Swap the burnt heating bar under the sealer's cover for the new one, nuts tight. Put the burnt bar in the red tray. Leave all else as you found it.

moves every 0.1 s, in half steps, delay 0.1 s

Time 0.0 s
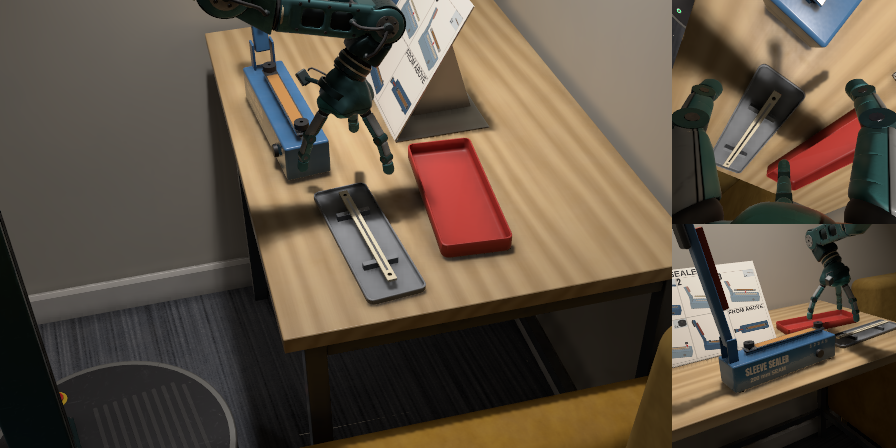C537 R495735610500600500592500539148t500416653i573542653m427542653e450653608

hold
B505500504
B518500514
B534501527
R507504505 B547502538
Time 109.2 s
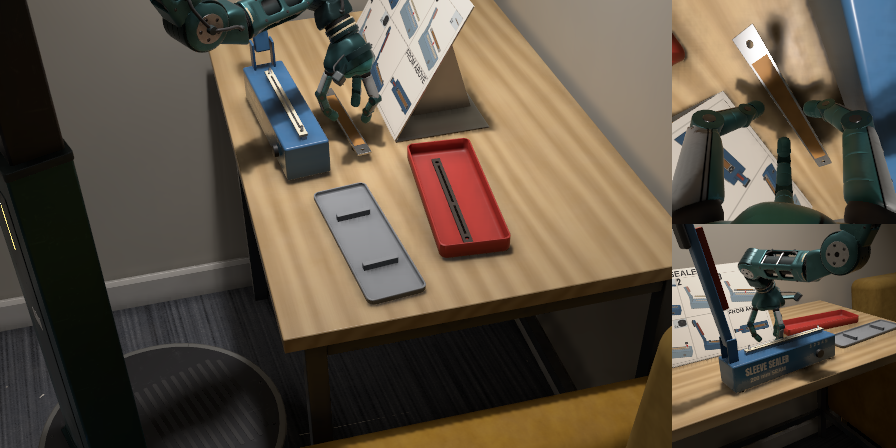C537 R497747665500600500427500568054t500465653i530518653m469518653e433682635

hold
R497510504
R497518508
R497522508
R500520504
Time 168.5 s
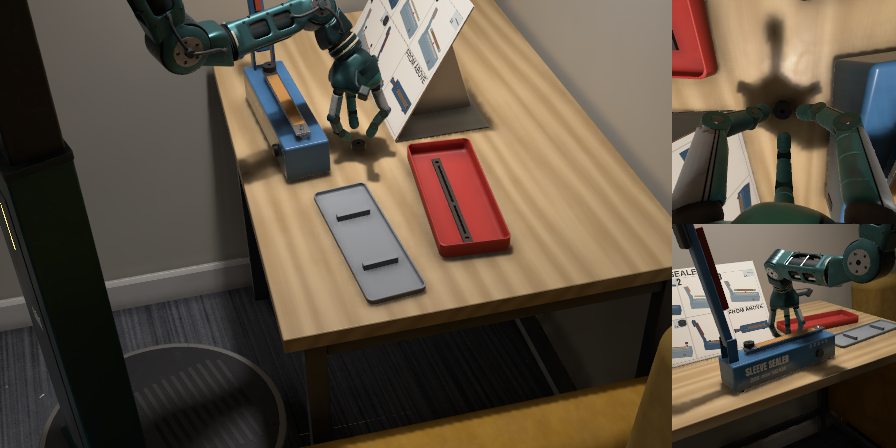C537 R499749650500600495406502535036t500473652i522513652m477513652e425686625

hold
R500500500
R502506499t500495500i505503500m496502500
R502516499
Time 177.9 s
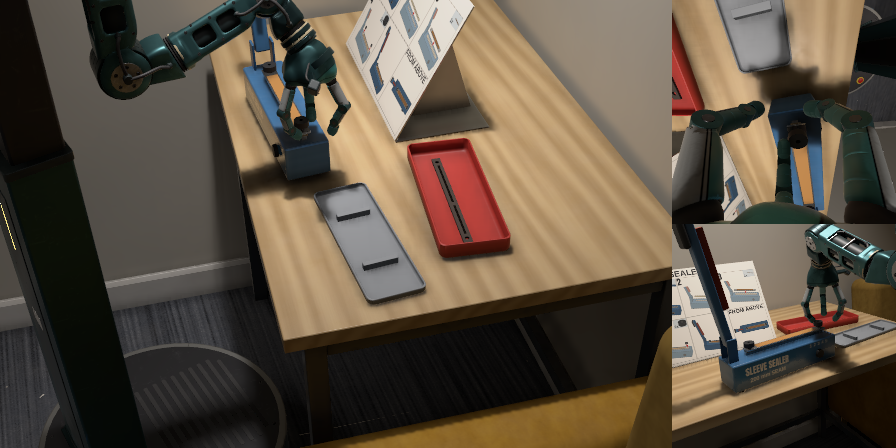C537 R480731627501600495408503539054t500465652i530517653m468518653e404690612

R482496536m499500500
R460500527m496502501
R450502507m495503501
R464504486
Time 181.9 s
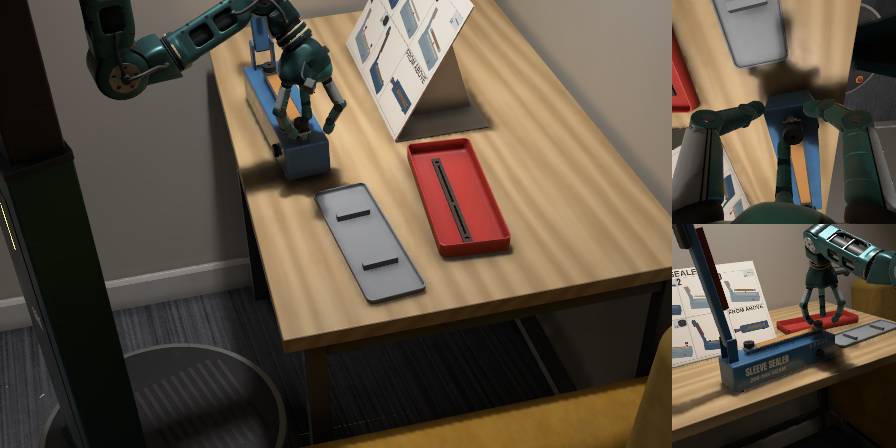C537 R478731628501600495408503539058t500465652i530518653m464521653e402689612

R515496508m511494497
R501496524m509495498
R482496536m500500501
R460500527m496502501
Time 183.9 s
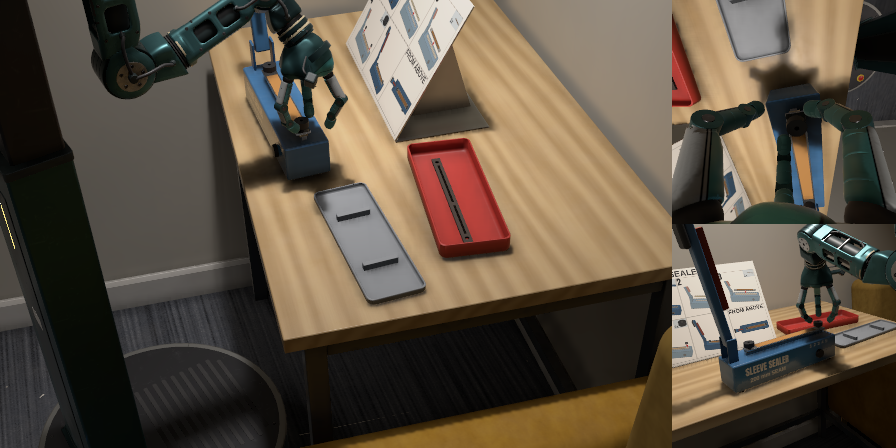C537 R477731632501600494408503539051t500465652i530518653m473516652e403690612

R485500496
hold
hold
hold
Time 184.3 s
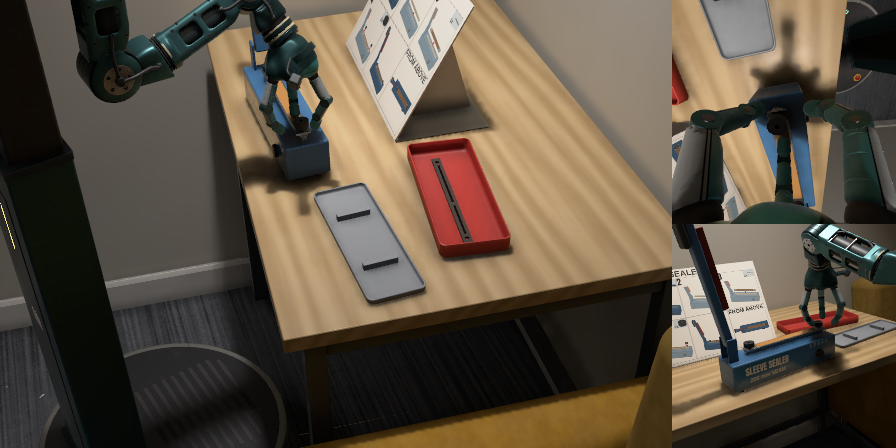C537 R472731632501600495408503539053t500465652i530518653m470517653e400689610

hold
R503502487
R506502477
R514502480
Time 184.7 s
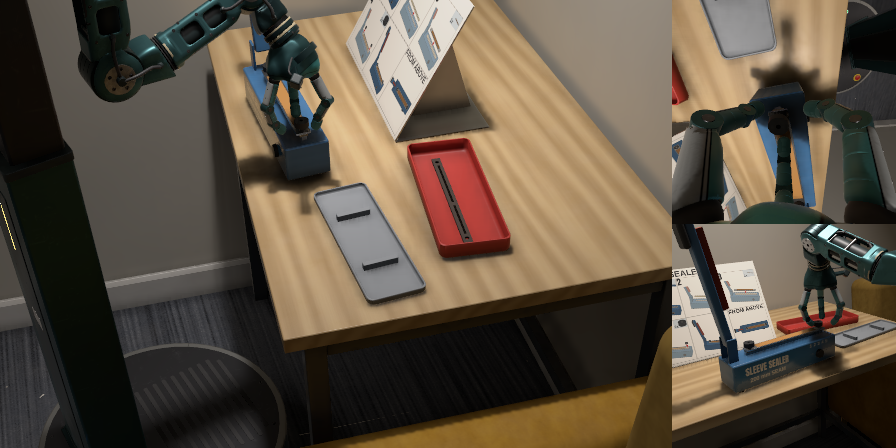C537 R473731631501600495408503539053t500465652i530518653m470517653e400689610

R521502492
R526502494m505497499
R529500490m507496499
R522500482m508495499
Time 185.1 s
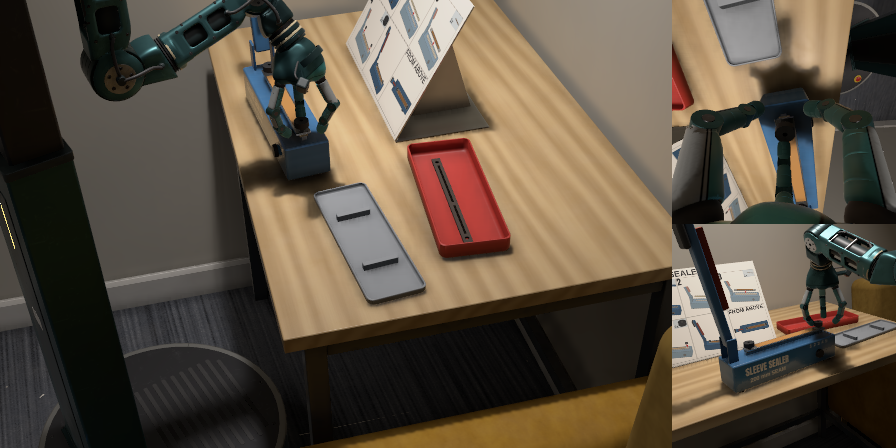C537 R476731629501600495408503538058t500465652i530518653m464521653e401689611

R517500480m510494498
R516498492m511494498
R514498506m511493497
R499496525m508495498
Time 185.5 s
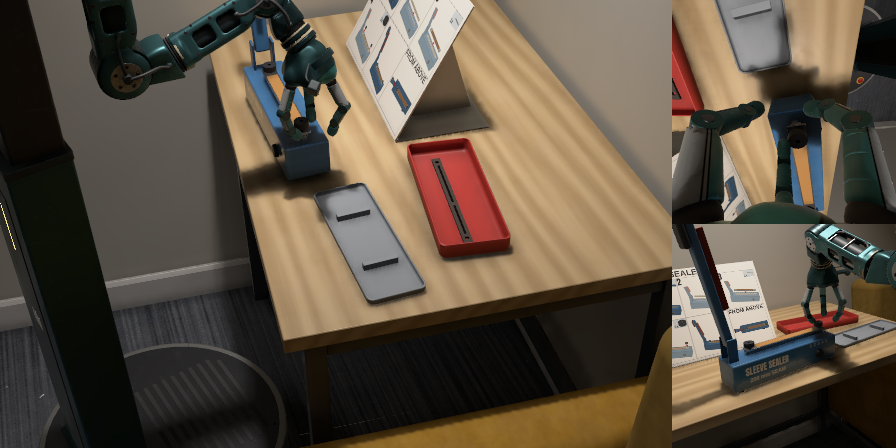C537 R480731627501600495408503539055t500465652i530518653m468518653e404690612

R482496536m499501500
R460498527m496503501
R449502505
R466504485m497502501
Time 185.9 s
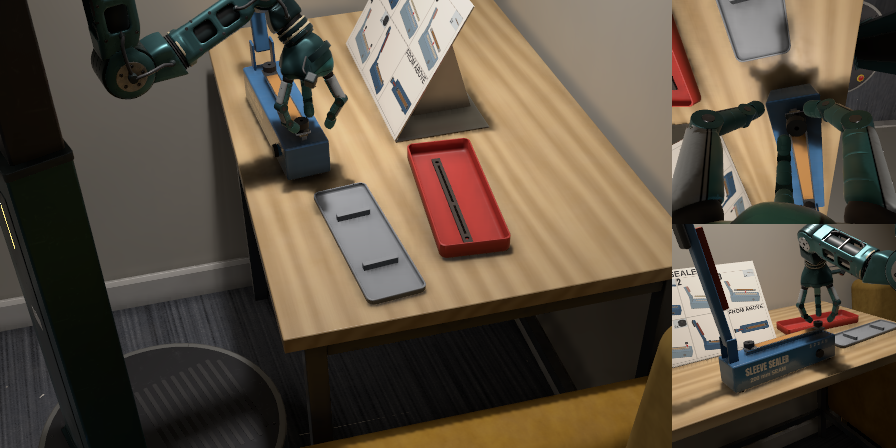C537 R477730632501600494408503539051t500465652i530518653m473516651e403690612

R492504475
R514502482
R523502493
R529502495
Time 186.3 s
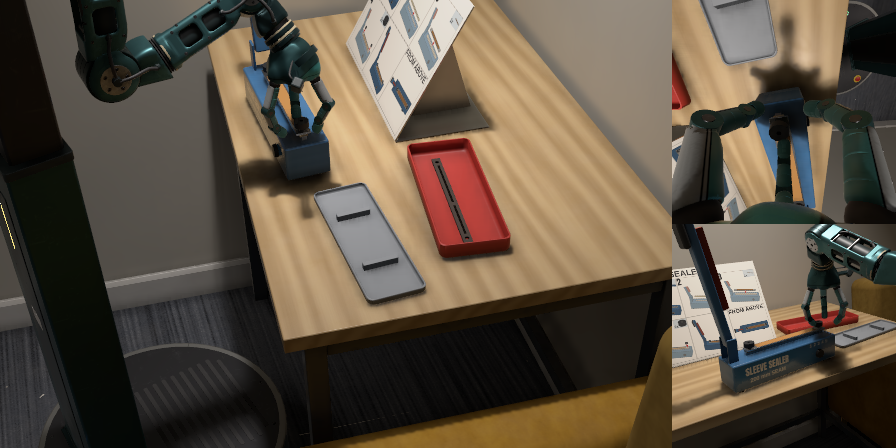C537 R473731629501600495408503539056t500465652i530518653m466520653e399689610

R528502489m506496499
R522502482m508496499
R517500480m509495498
R516498492m510494498
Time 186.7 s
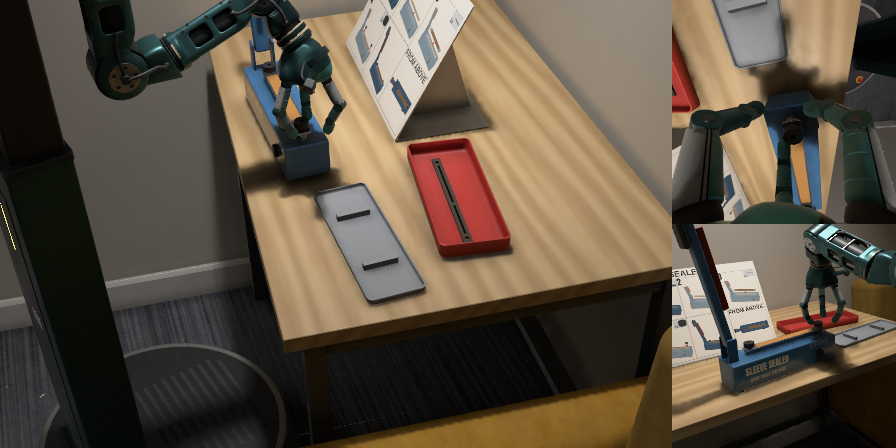C537 R478731628501600495408503539058t500465652i530518653m464521653e402689612

R514498506m511494498
R501496524m509495498
R482496536m500500501
R460498527m496502501
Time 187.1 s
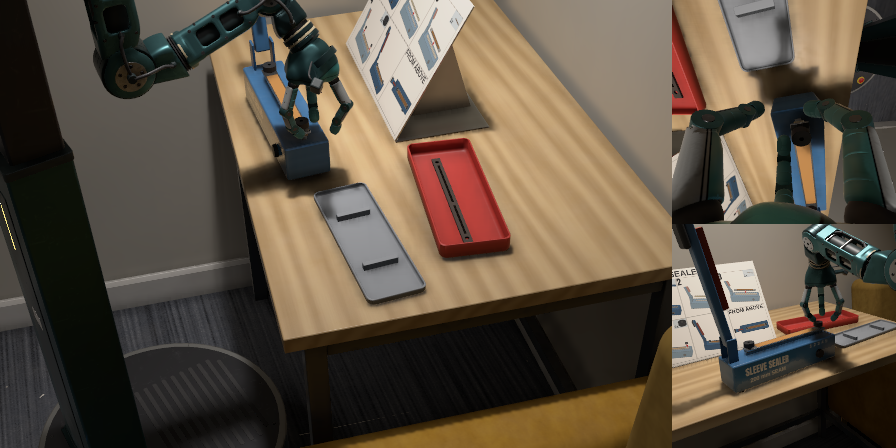C537 R481731629501600495408503539050t500465652i530518653m474515652e405690613

R449502505m495503501
R466504485
R492504475
R515504481
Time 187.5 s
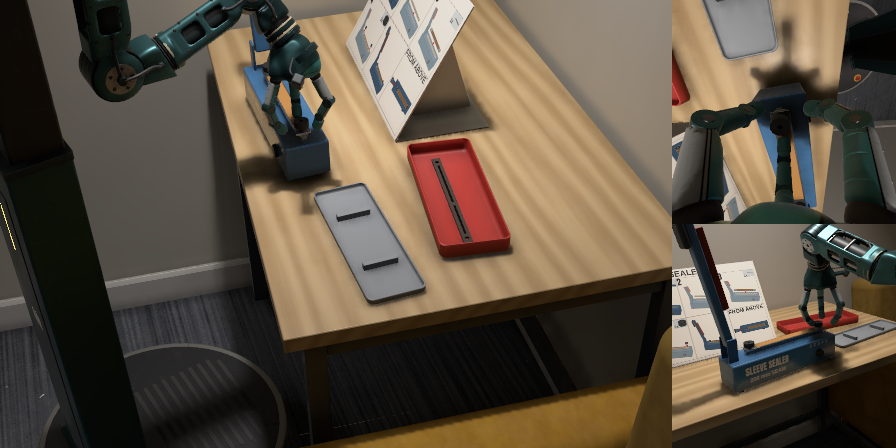C537 R473731631501600495408503539053t500465652i530518653m470517652e399689610

R523502493
R529502495m505497499
R528502489m507496499
R522500482m508495499
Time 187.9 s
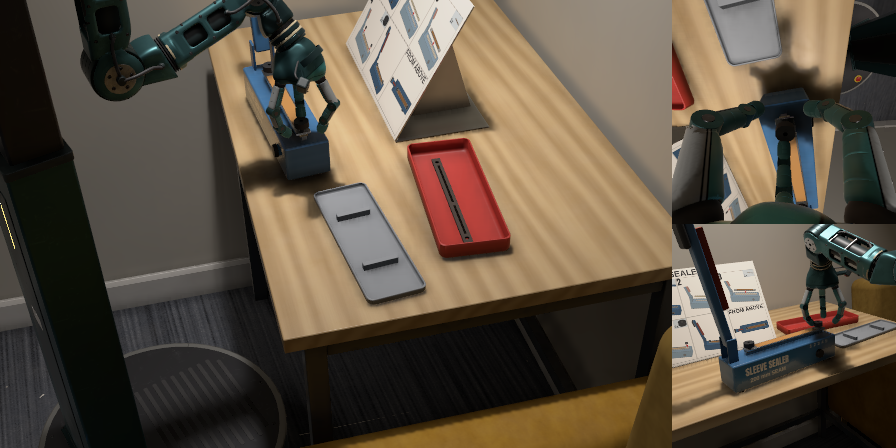C537 R476731629501600495408503538058t500465652i530518653m464521653e401689611

R515500481m509495499
R516498492m511494498
R514498506m511493498
R501496524m509495498
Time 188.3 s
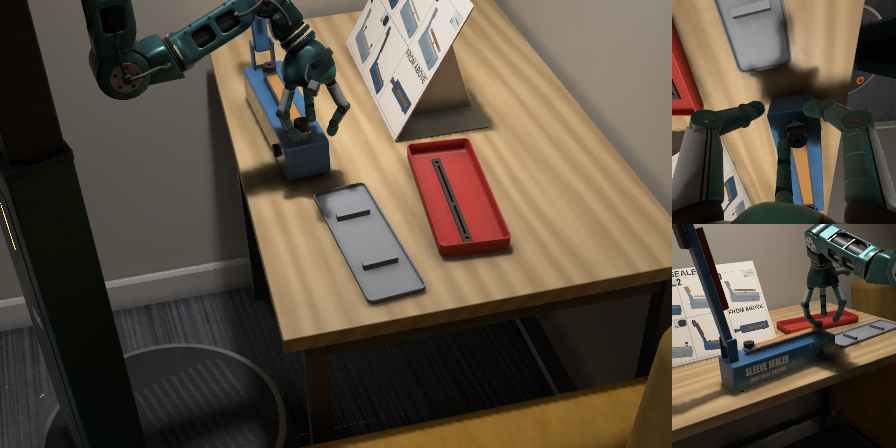C537 R480731627501600495408503539055t500465652i530518653m467519653e403690612

R482496536m499500500
R461498526m496502501
R449502505m495503501
R466504485
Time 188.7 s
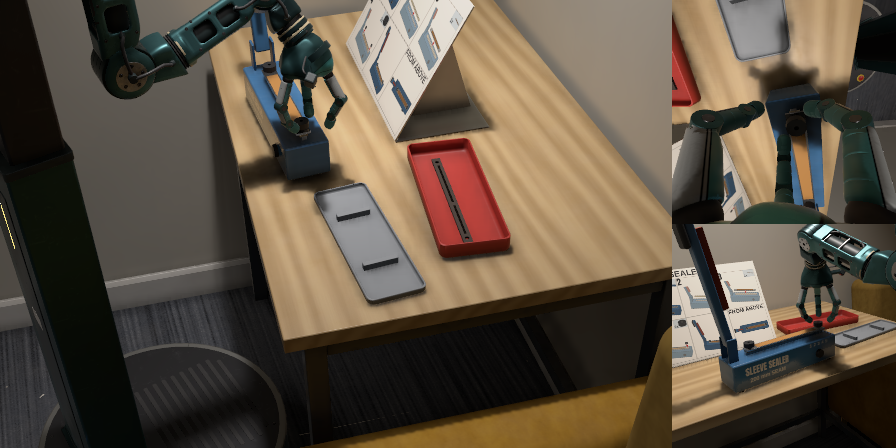C537 R477731632501600495408503539051t500465652i530518653m473516652e403690612

R492504475
R515502481
R523502493
R529502495m505497499
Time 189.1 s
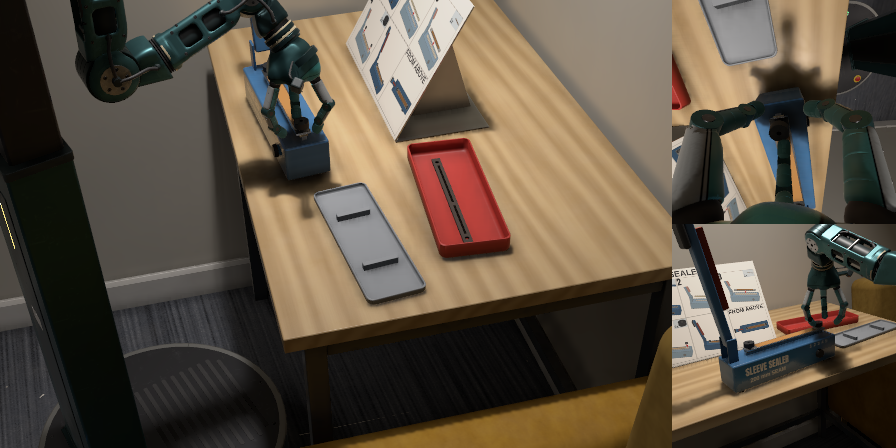C537 R473731629501600495408503539057t500465652i530518653m465520653e399689610

R526502489m507496499
R522502482m508495499
R517500480m509495498
R516498492m511494498
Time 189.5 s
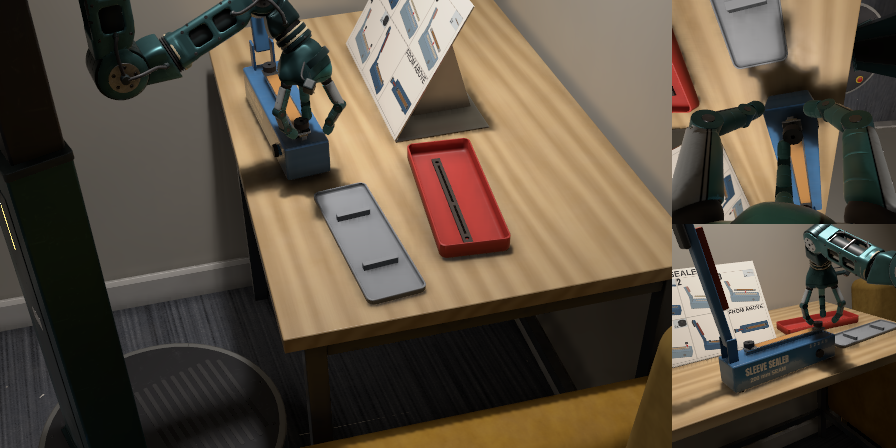C537 R478731628501600495408503539058t500465652i530518653m464521653e402689612

R514498506m511494498
R501496524m509495498
R482496536500498500500m501500500
R460498527m496502501
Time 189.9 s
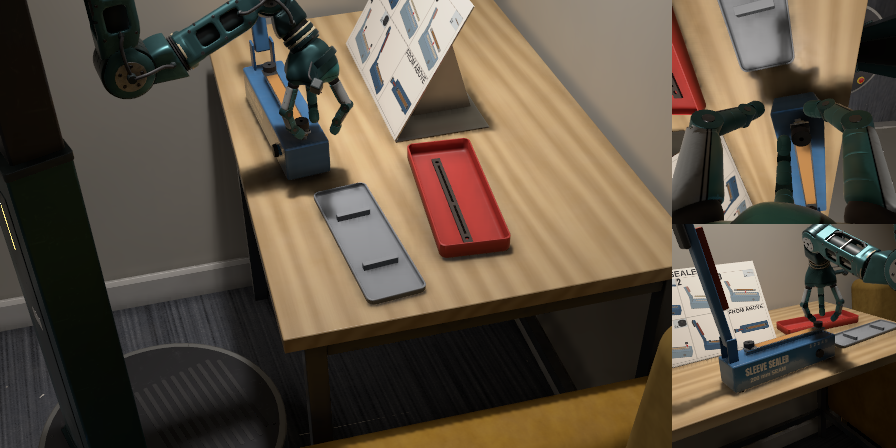C537 R480731629501600495408503539050t500465652i530518653m474515652e405690613

R449502505m495503501
R466504485
R492504475
R515502481
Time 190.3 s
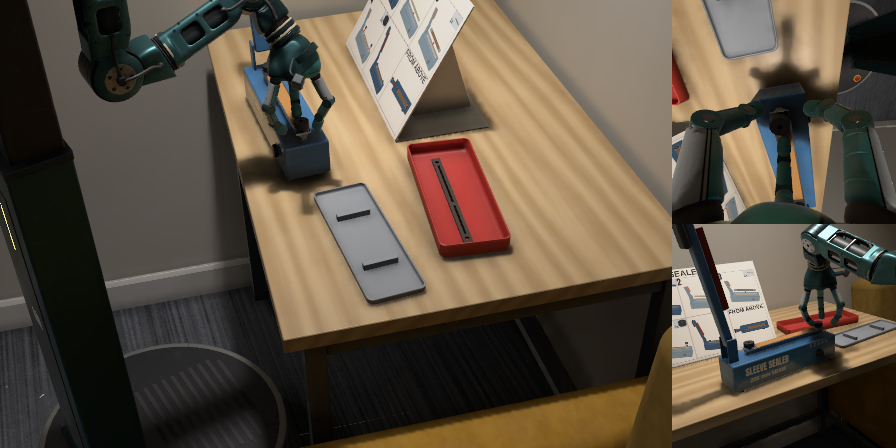C537 R472731631501600495408503538053t500465652i530518653m470517652e399689610

R523502493
R529502495
R528502489m506496499
R522502482m508495499
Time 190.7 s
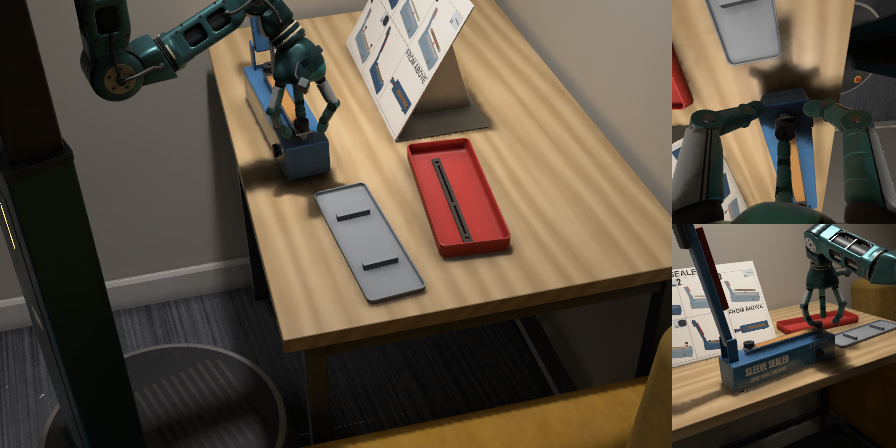C537 R476731629501600495407503538058t500465652i530518653m464521653e401689611

R517500480m509495499
R516498492m511494498
R514498506m512493498
R501496524
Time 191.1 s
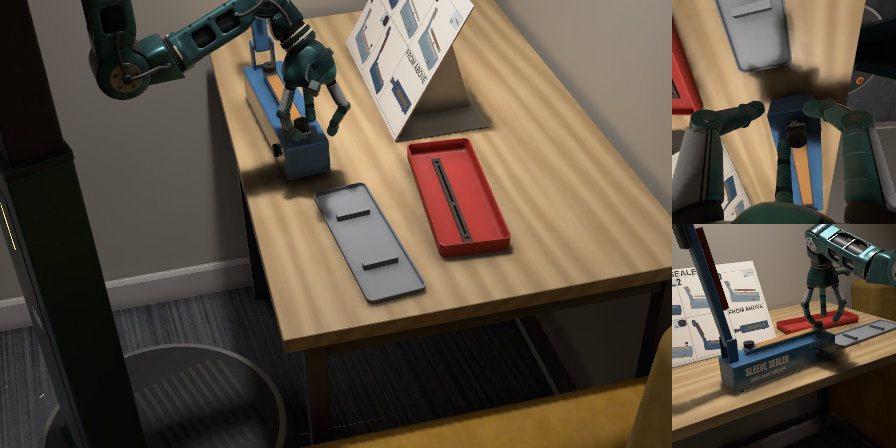C537 R480731627501600495408503538056t500465652i530518653m467519653e403690612

R482496536m501500500
R461498526m496502501
R448502508m495503501
R461502497
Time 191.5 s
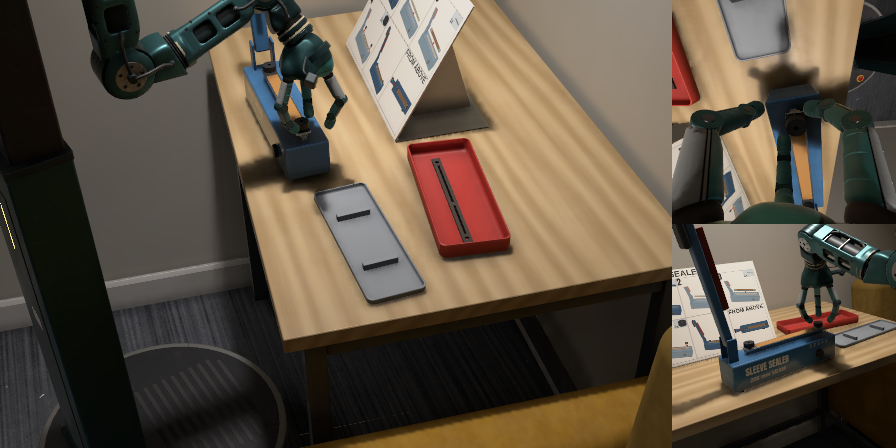C537 R477731632501600495408503538050t500465652i530518653m473515652e403690612

hold
hold
hold
hold
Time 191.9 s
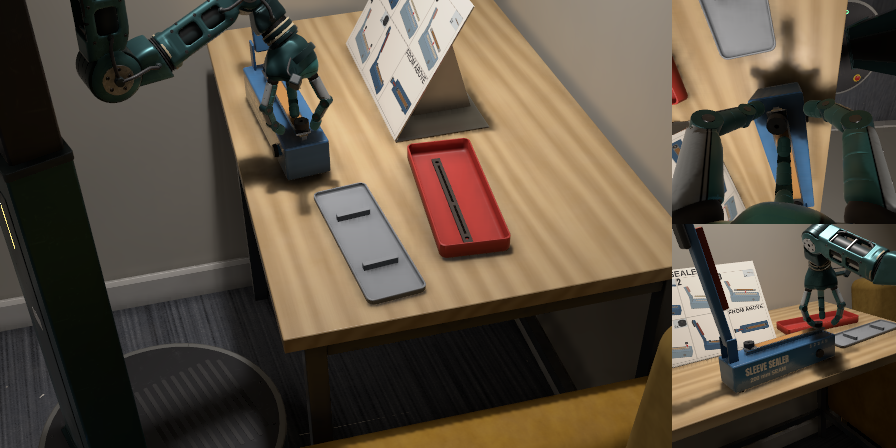C537 R472731632501600495408503538053t500465652i530518653m470517653e399689610

hold
R503502487
R506504477
R515504481
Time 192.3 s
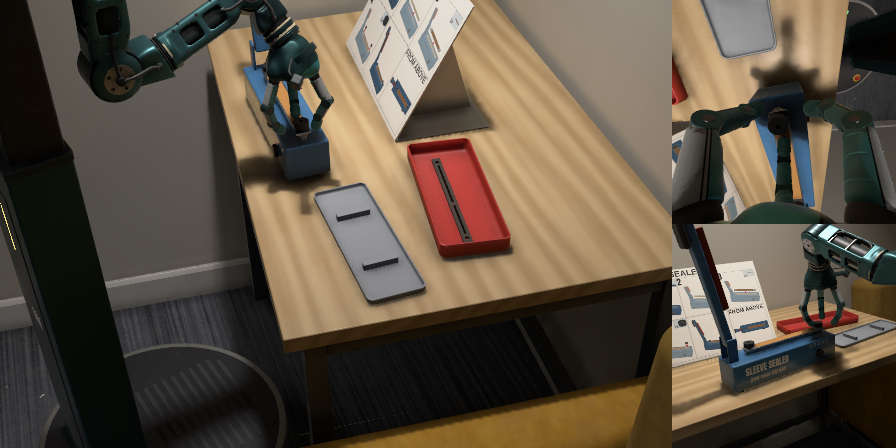C537 R472731631501600495408503538053t500465652i530518653m470517653e399689610

R521502492
R526500494
R528500489m506496499
R523502484m508495498
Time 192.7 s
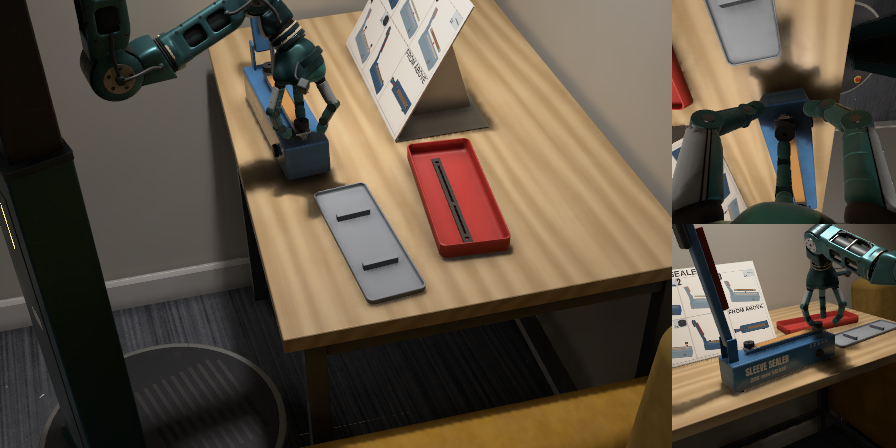C537 R476731629501600495407502538058t500465652i530518653m464521653e401689611

R518500482m510494498
R516498492m511494498
R514496506m511494498
R501496524m508495498
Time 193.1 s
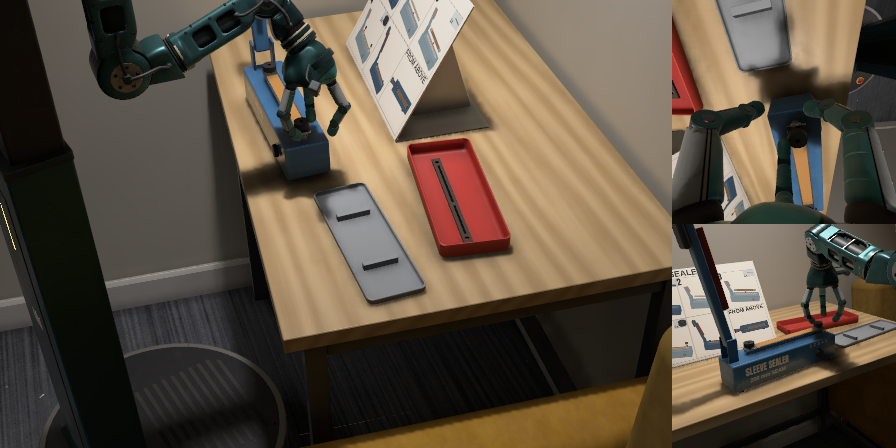C537 R480731627501600495408503538055t500465652i530518653m468519653e404690612

R482496536m499500500
R460500527m496502501
R449502505m495503501
R465504484
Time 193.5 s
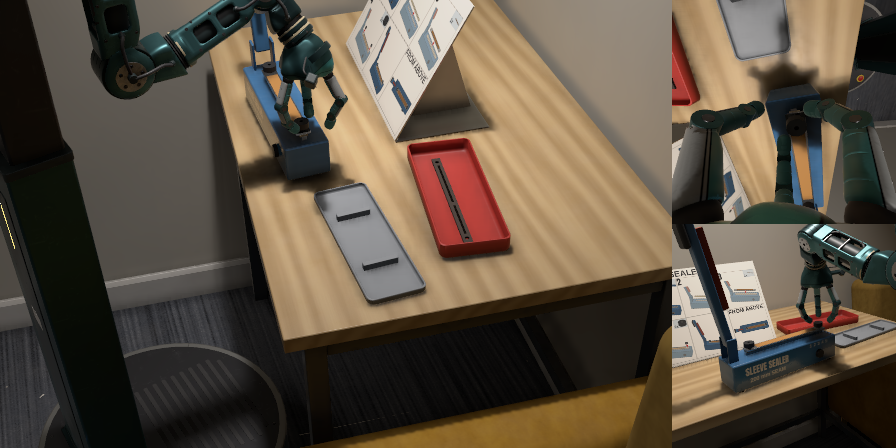C537 R477731632501600495408503538051t500465652i530518653m473516652e403690612

R492504475
R514502482
R523502493
R529502495m505497500
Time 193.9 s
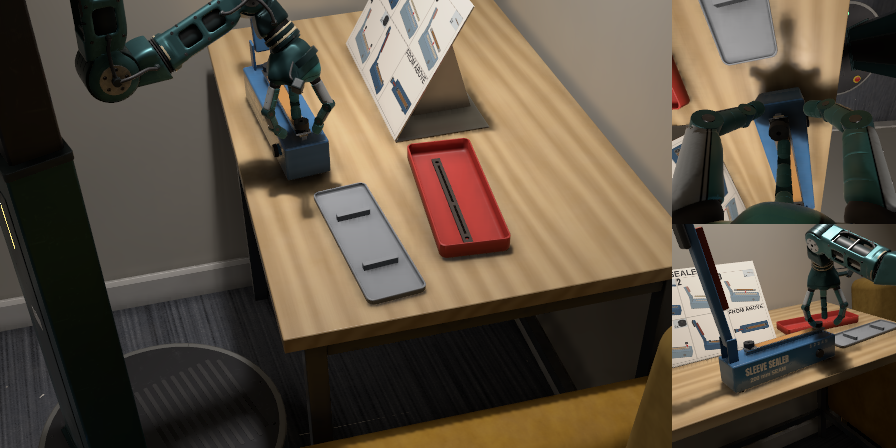C537 R473731629501600495408503538057t500465652i530518653m465520653e399689610

R529502490m507496499
R522502482m508495499
R517500480m509495498
R515498490m510494498
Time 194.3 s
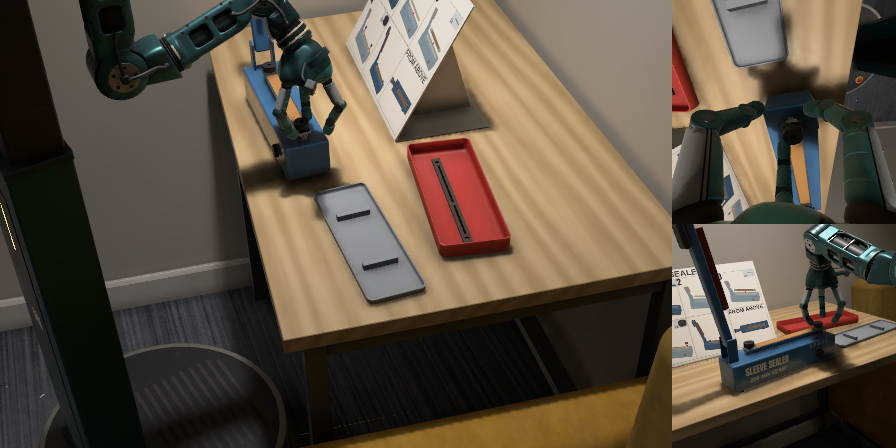C537 R478732628501600495408502538058t500465652i530518653m464521653e402689612

R514496506m511493498
R502496526m509495498
R483496537m501499500
R460500527m497502501
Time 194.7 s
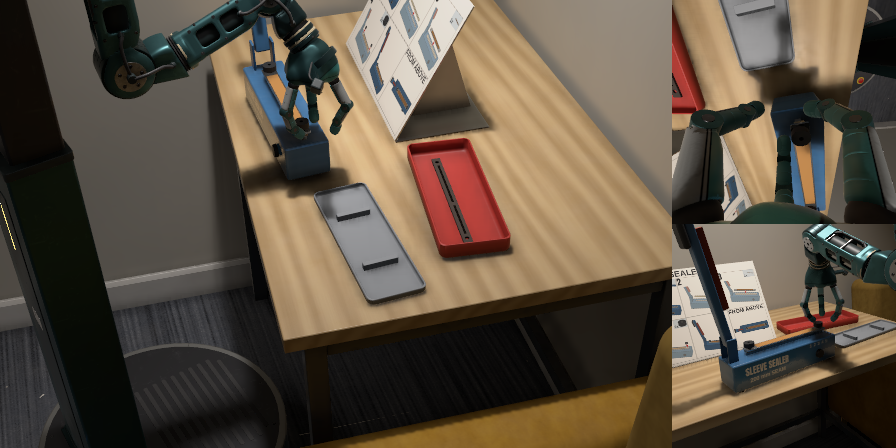C537 R481731629501600495408503538050t500465652i530518653m474515652e405690613

R449502505m495503501
R465504484
R492504475
R514502482
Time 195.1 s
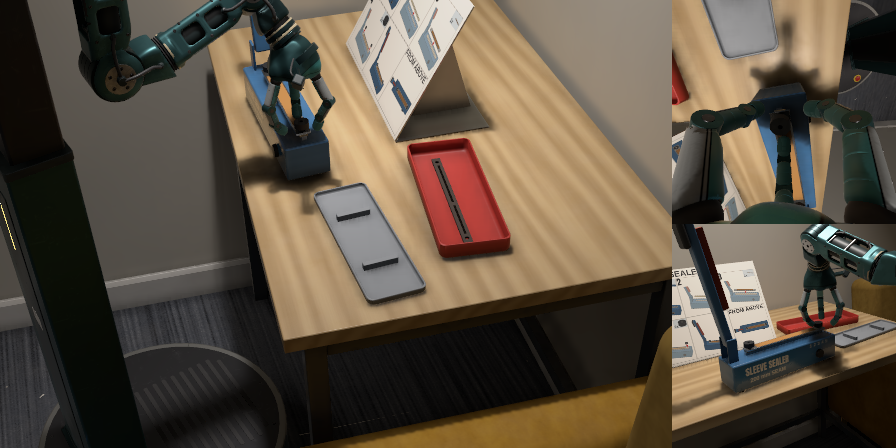C537 R473731631501600495408503538053t500465652i530518653m470517652e399689610

R523502493
R529502495
R528502489m506496499
R522500482m508495499
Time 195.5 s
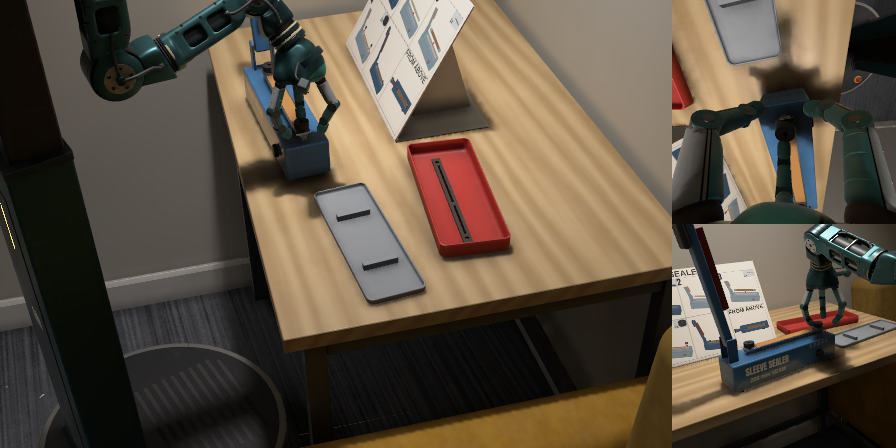C537 R476732629501600495407503538058t500465652i530518653m464521653e401689611

R517500480m509495499
R516498492m511494498
R514498506m511493498
R501496524m509495498
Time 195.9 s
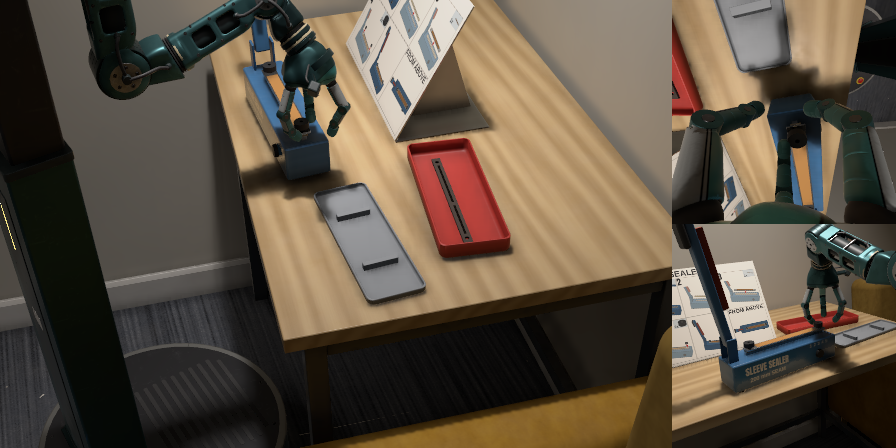C537 R480731627501600495408503538055t500465652i530518653m467519653e403690612

R482496536m501500500
R461498526m496502501
R450502507
R466504485
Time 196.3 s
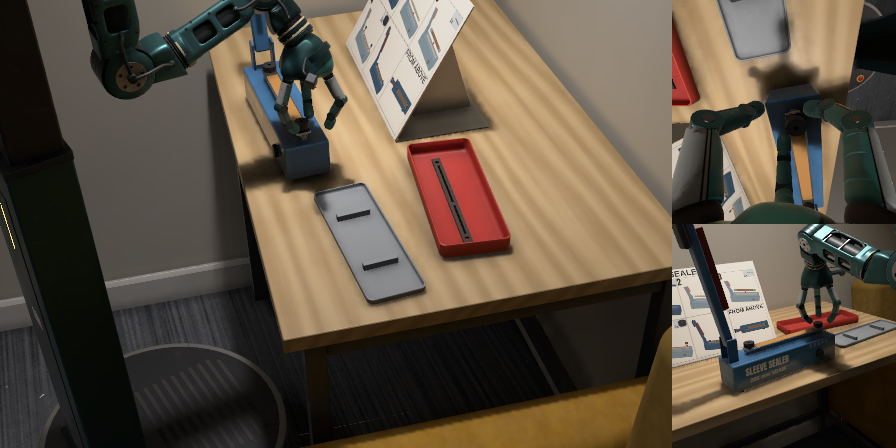C537 R477731632501600495408503538051t500465652i530518653m473515652e403690612

R492504475m498501500
R514502482
R522502491
R529502495
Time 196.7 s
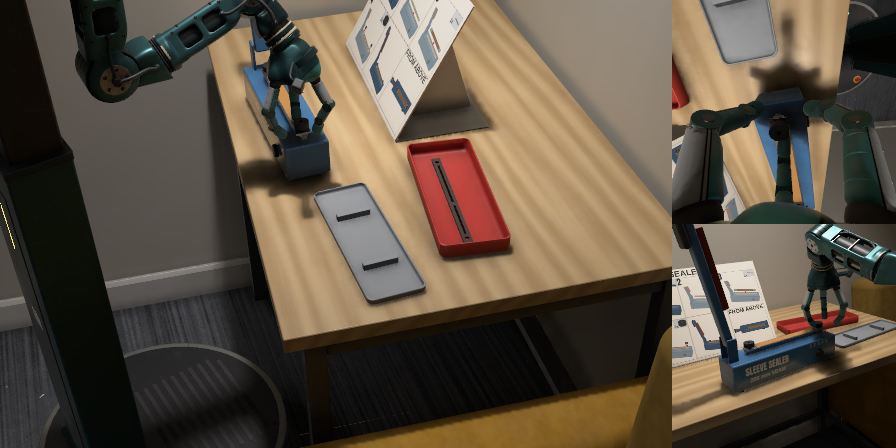C537 R473731629501600495408503538056t500465652i530518653m466520653e399689610

R529502490m506496499
R522502482m508495499
R517500480m509495498
R516498492m510494498
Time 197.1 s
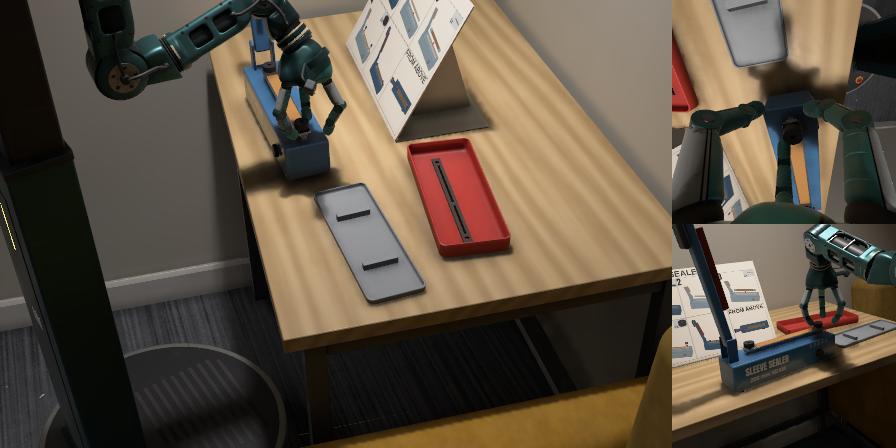C537 R478732628501600495408502538058t500465652i530518653m464521653e402689612

R514496506m512493498
R501496524m509495498
R482496536m501500500
R460500527m496502501
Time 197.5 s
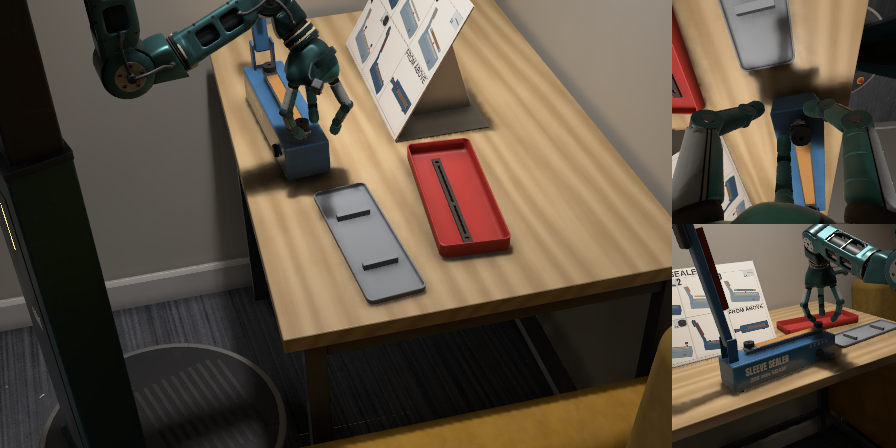C537 R480731629501600495408503538050t500465652i530518653m474515652e405690613

R450502507m495503501
R465504484
R492504475
R515502481
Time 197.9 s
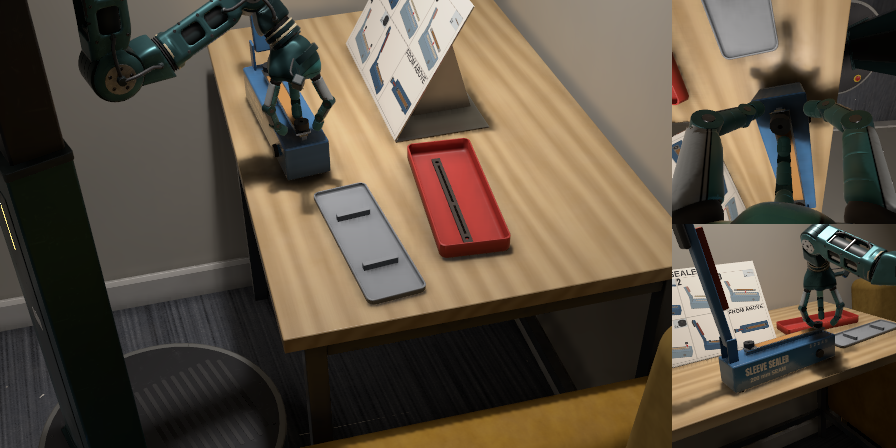C537 R473731631501600495408503538053t500465652i530518653m470517652e399689610

R523502493
R529502495
R528502489m506496499
R522500482m508496499
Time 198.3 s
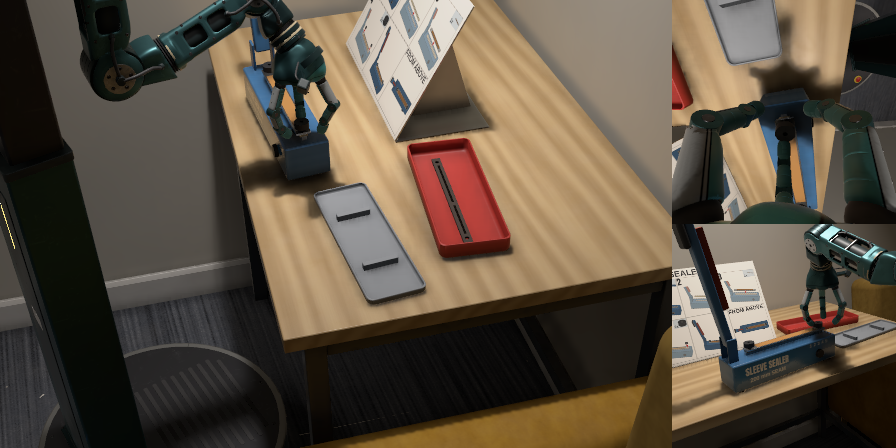C537 R476732629501600495407503538058t500465652i530518653m464521653e401689611

R517500480m509495499
R516498492m510494498
R514498506m511493498
R501496524m509495498
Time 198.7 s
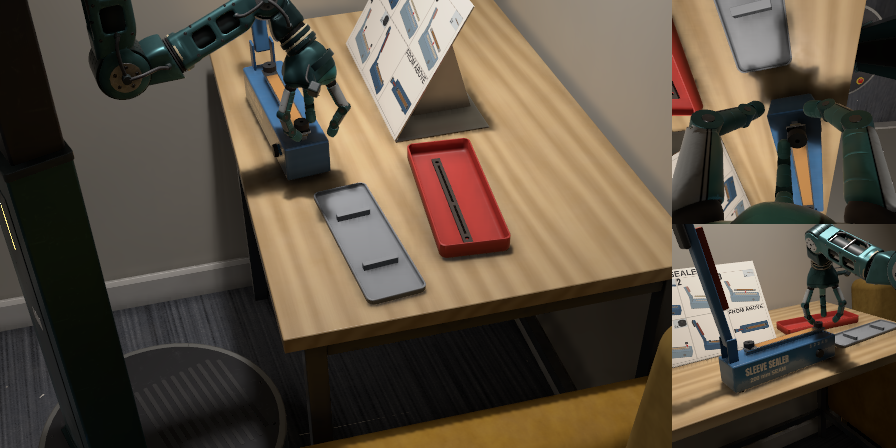C537 R480732627501600495408503538055t500465652i530518653m467519653e403690612

R482496536m501500500
R460498527m496502501
R450502507
R461502497
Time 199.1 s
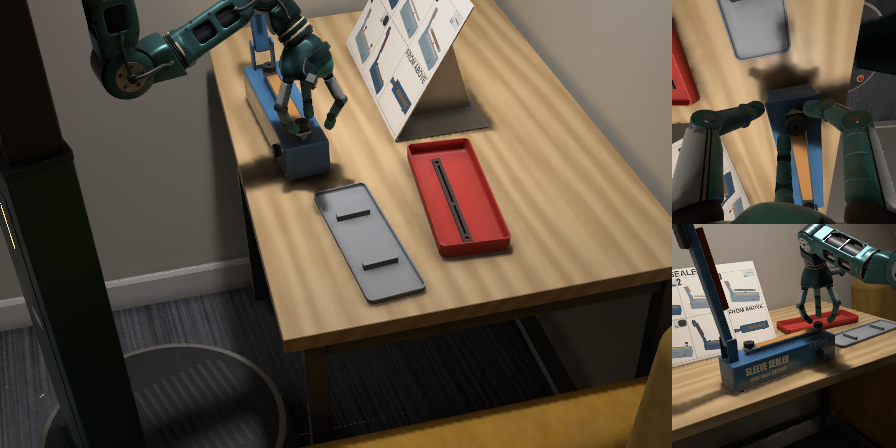C537 R477731632501600495408503538051t500465652i530518653m473516652e403690612

Rm498501500
R500500500
hold
hold
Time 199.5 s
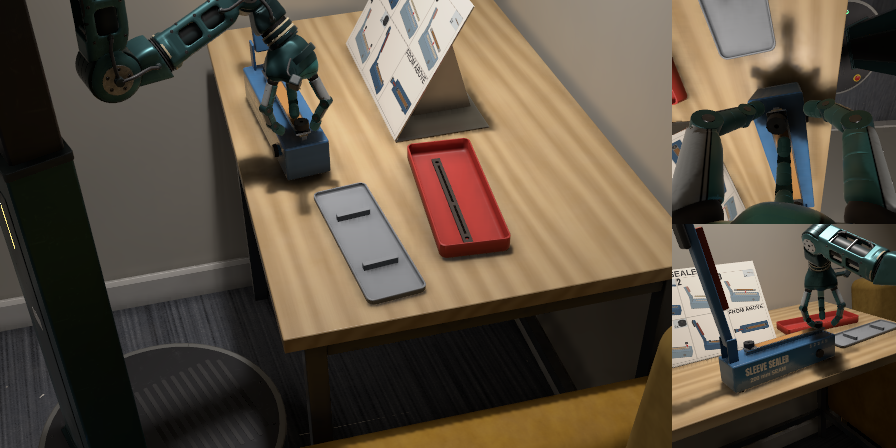C537 R472731632501600495408503538053t500465652i530518653m470517652e399689610

hold
R502502486
R507504474
R514502480500502500500
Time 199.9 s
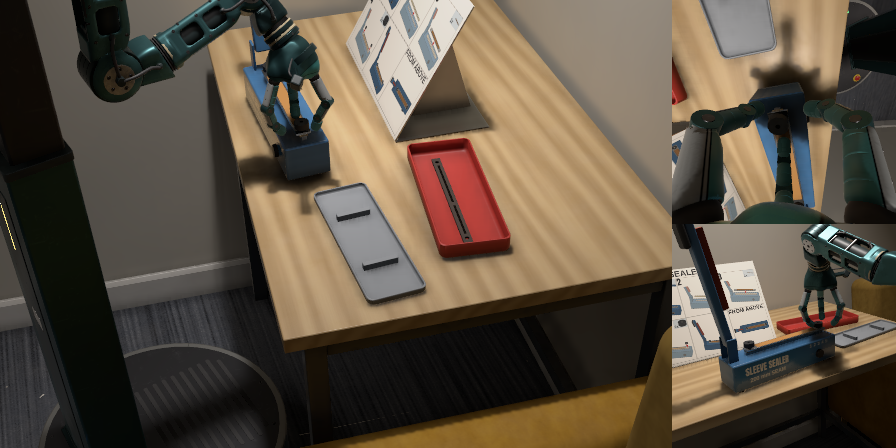C537 R472731631501600495408503538053t500465652i530518653m469518652e399689610

R522500491
R529500495m506497499
R529502490m508496499
R522502482m509495499
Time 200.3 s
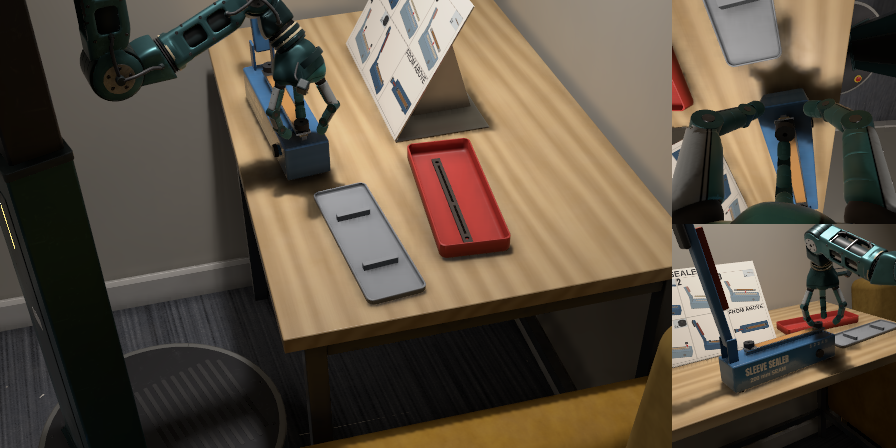C537 R476732629501600495408503538058t500465652i530518653m463521653e401689611

R517500480m510494499
R515498490m511493498
R514498506m512493498
R499496525
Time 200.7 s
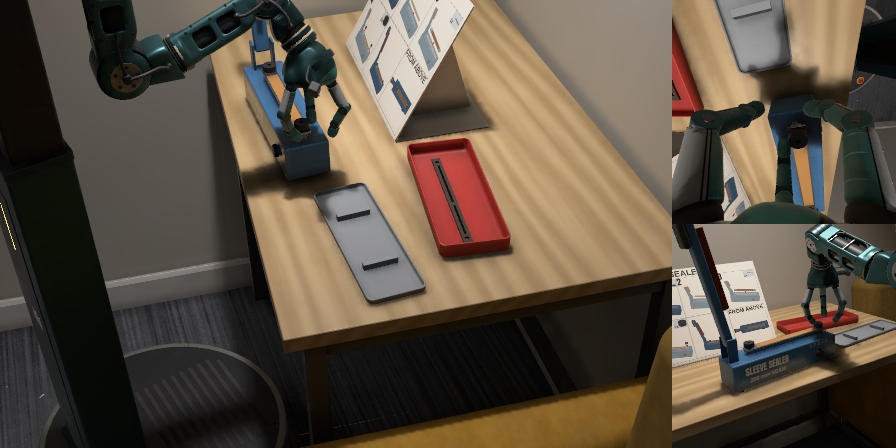C537 R480732627501600495408503539054t500465652i530518653m468518653e403690612

R483496537m499501500
R460500527m495503501
R450502507
R465504484
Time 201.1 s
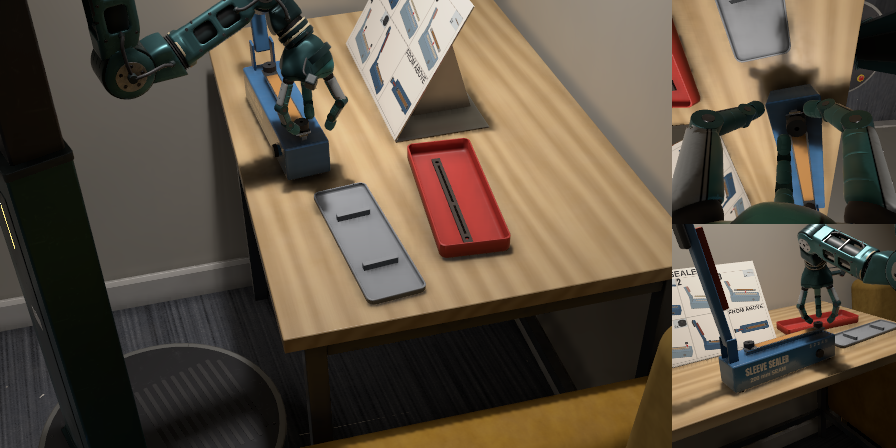C537 R477731632501600495408503539051t500465652i530518653m473516652e403690612

R492502475m498501500
R514502482
R522502491
R529502495m505497499
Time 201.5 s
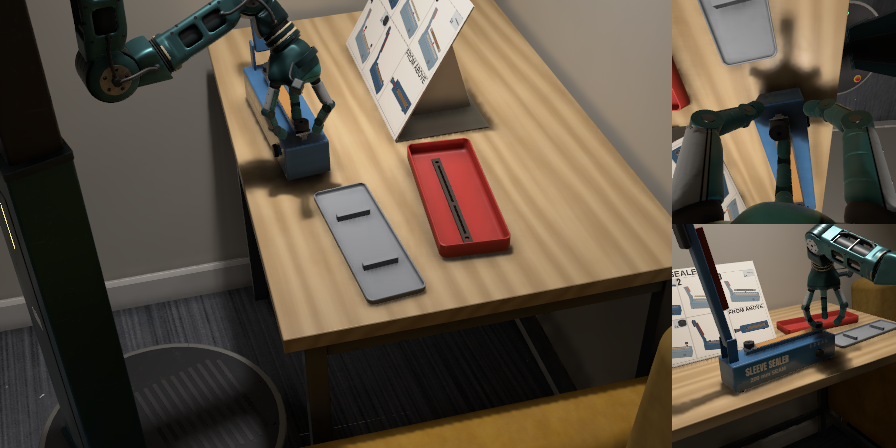C537 R473732629501600495408503539057t500465652i530518653m465520653e399689610

R528502489m507496499
R522500482m509495499
R517500480m511494498
R518498491m512493498
